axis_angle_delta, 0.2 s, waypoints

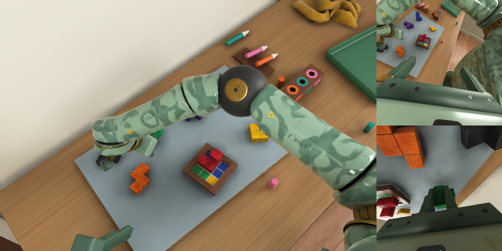R 601 -240 59, 2 -50 -87, 100 3 0, 24. L 358 20 346, -12 -73 -67, -99 7 11, 110. Base. Camera 266 57 848, 30 -42 -86, -83 -55 -2

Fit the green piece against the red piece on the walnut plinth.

right position: -0.8 0.1 1.1; rotation: 0.58 0.81 -0.08 0.5; gripper: 2.1
left position: -0.1 0.0 0.0; rotation: 0.35 -0.93 0.14 0.1
base: 0.0 0.1 0.0
